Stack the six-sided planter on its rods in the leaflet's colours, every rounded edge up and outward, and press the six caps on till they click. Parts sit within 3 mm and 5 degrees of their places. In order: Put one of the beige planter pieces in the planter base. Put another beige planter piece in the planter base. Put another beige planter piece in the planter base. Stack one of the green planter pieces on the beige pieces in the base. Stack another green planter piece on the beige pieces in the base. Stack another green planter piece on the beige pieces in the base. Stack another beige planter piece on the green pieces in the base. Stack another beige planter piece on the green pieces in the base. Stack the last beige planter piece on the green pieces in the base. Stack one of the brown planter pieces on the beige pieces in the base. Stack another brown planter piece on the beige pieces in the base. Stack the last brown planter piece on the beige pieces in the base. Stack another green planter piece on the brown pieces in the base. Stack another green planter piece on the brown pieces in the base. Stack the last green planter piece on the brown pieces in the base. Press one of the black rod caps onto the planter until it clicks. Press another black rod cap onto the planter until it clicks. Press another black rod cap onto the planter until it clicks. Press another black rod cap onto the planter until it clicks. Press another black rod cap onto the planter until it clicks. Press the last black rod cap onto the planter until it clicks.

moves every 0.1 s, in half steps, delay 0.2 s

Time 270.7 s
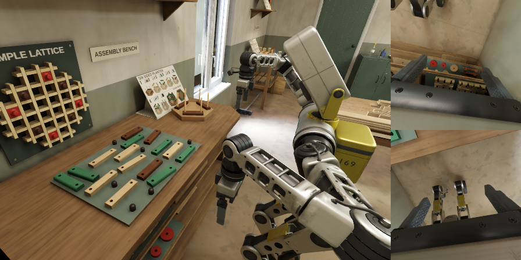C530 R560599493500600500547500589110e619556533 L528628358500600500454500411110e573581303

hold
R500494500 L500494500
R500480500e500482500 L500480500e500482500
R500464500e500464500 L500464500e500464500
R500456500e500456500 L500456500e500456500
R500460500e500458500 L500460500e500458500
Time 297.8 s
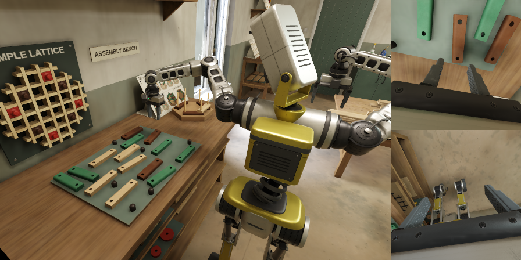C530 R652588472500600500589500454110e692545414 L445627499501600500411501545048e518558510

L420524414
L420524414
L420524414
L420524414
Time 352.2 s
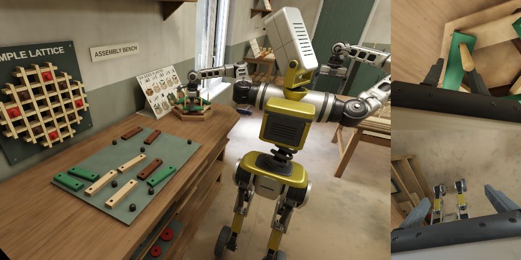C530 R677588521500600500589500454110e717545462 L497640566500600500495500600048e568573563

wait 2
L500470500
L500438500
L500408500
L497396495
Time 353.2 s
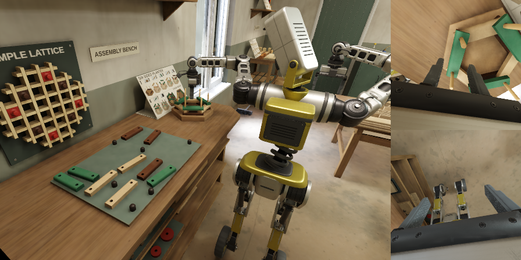C530 R677588521500600500589500454110e717545462 L495617563500600500494500600048e568562561

L444518394498480499500
L445522395500480500500
L447524394499480502500
L447526394499478502500
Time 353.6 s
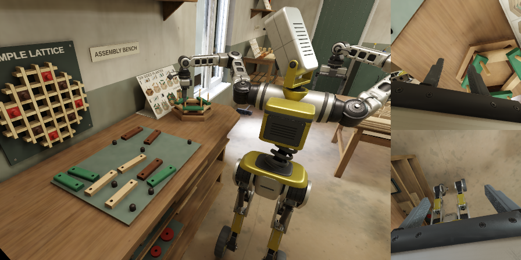C530 R677588521500600500589500454110e717545462 L484616542500600500482500598048e553559560

L445528395499476502500
L445526395500476500500
L447526394500476500500
L445526395499474502500
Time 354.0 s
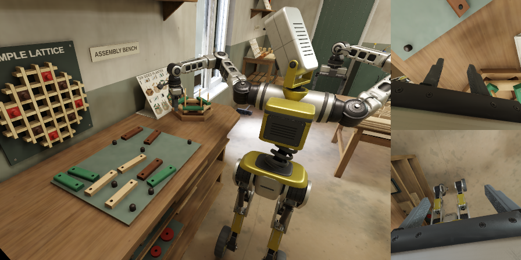C530 R677588521500600500589500454110e717545462 L472622518500600500466500594048e533560556

L445526395499474502500
L445526395499476502500
L445528395500476500500
L445528395500476500500
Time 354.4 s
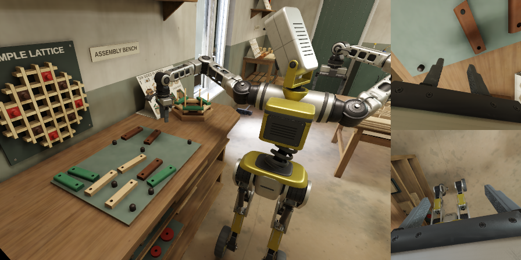C530 R677588521500600500589500454110e717545462 L460627495500600500448500585048e511565545

L445526395499476502500
L447526396500478503500
L445526395500480503500
L445526395499480502500
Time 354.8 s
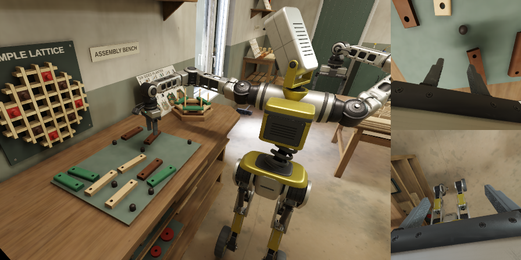C530 R677588521500600500589500454110e717545462 L448634471501600500433501575048e494577527

L447524399499482502500
L450522406500484503500
L459518426500488503500
L472512452500492503500
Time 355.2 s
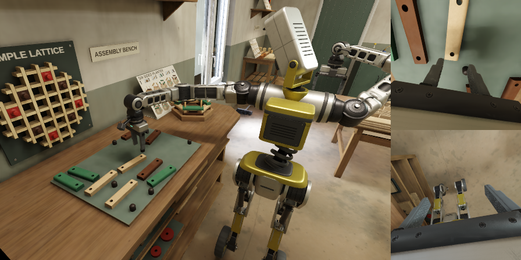C530 R677588521500600500589500454110e717545462 L437639448501600499423501564048e485591502

L483504479
hold
L497498500
hold
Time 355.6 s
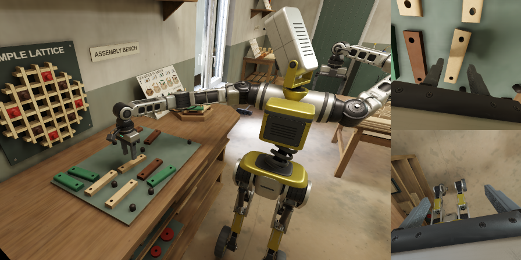C530 R677588521500600500589500454110e717545462 L431643436501600500419501559048e485593484

L499502502
L499520502
L500538500
L500546500
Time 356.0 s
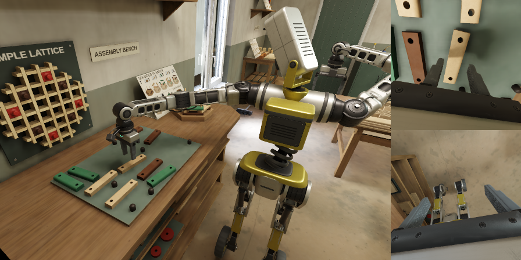C530 R677588521500600500589500454110e717545462 L431643436500600500419500559048e485593484

L500542500
L500534500
L500524500
L500512500
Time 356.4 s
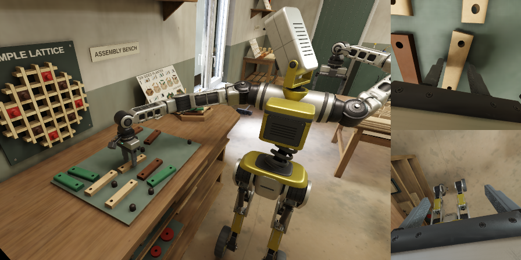C530 R677588521500600500589500454110e717545462 L431652436500600500419500559048e485596484

hold
hold
L500500500500500500478
hold
hold
